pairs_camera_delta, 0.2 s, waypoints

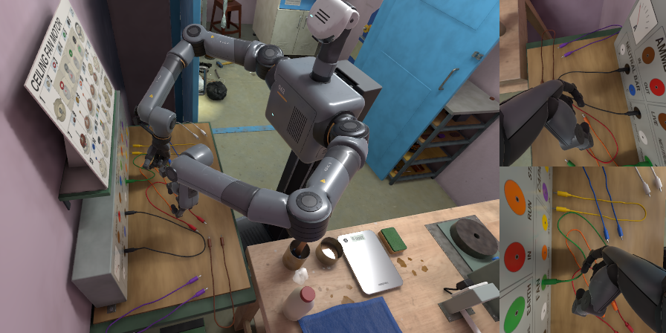R -381 14 1044, -42 91 0, 8 4 100, 18, tips 18 23 108, 26 71 109, 6 44 75, -13 40 67. L -256 107 906, -68 12 73, -30 -95 -12, 18, tips 17 -22 108, 26 -70 109, 6 -44 75, -13 -40 67. Base. Camera 951, 16 -66 -74

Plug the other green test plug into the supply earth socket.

R: position x=+32 y=-63 z=-76 rotation rx=+18.9 ry=-5.0 rz=+0.9 grip=+1 thumb thumb_x=+0 thumb_y=+0 thumb_z=+0 index index_x=+0 index_y=+0 index_z=+0 middle middle_x=+0 middle_y=+0 middle_z=-1 ring ring_x=+0 ring_y=+0 ring_z=-1 | L: position x=+4 y=-3 z=-2 rotation rx=-0.3 ry=-2.9 rz=-4.9 thumb thumb_x=+0 thumb_y=+0 thumb_z=+0 index index_x=+0 index_y=+0 index_z=+0 middle middle_x=+0 middle_y=+0 middle_z=+0 ring ring_x=+0 ring_y=+0 ring_z=-1 | base forward=+0 left=+0 turn_left=+0.0
